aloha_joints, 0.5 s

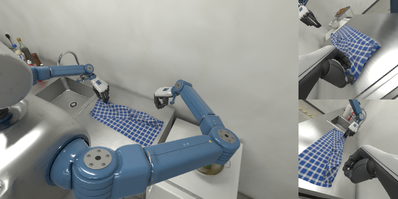R joints 69 45 -82 85 105 -54 -52, 760 -177 243, 1 1 -100, 16 99 1, 0, tips 22 63 174, 34 73 177, 6 70 175, -14 57 86, -30 57 78. L joints 58 45 -81 62 117 -67 -97, 732 359 87, -1 -1 -100, 12 99 -1, 31, tips 22 -45 176, 33 -97 177, 9 -97 177, -14 -58 92, -30 -56 83. Torso joints 641. Camera -10 -437 1149, 63 29 -72, 45 -89 3
[1.017, 0.794, -1.408, 1.075, 2.047, -1.161, -1.684, 0.22, 0.022, -0.045, 0.176, 0.033, -0.097, 0.177, 0.009, -0.097, 0.177, -0.014, -0.058, 0.092, -0.030, -0.056, 0.083, 1.202, 0.781, -1.437, 1.488, 1.824, -0.944, -0.909, 0.00, 0.022, 0.063, 0.174, 0.034, 0.073, 0.177, 0.006, 0.070, 0.175, -0.014, 0.057, 0.086, -0.030, 0.057, 0.078, 0.641]

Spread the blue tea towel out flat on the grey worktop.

[1.044, 0.877, -1.400, 1.232, 2.028, -1.157, -1.588, 0.29, 0.022, -0.036, 0.177, 0.033, -0.098, 0.178, 0.009, -0.097, 0.177, -0.014, -0.057, 0.093, -0.030, -0.055, 0.084, 1.144, 0.903, -1.487, 1.736, 1.749, -0.852, -0.845, 0.38, 0.021, 0.030, 0.176, 0.035, 0.103, 0.178, 0.008, 0.103, 0.179, -0.014, 0.057, 0.094, -0.029, 0.055, 0.083, 0.641]
